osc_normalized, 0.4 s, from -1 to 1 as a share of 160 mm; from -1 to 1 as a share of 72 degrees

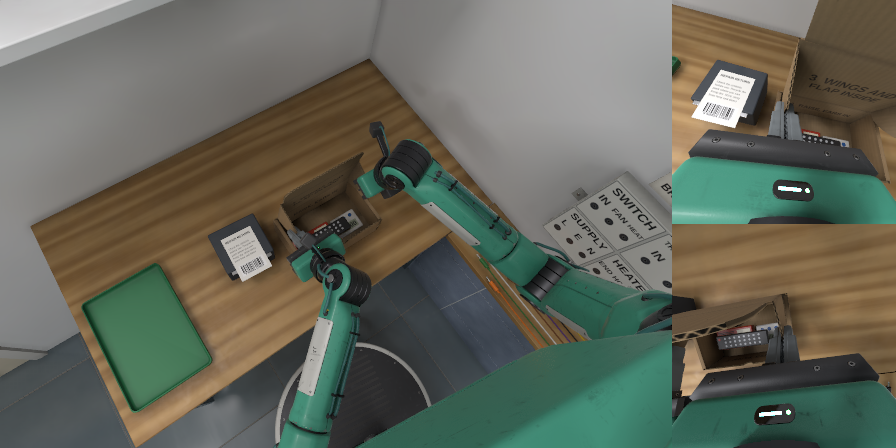R 558 -189 1012, 33 6 -94, 16 -99 -1, 2. L 519 9 988, 82 17 -55, 21 -98 1, 2. Camera 241 116 1839, 29 -22 -93, -42 -90 8

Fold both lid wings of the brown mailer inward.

[0.346, 0.074, -0.174, 0.052, -0.263, 0.000, 0.99, 0.385, 0.073, -0.170, 0.049, -0.269, 0.007, 0.99]
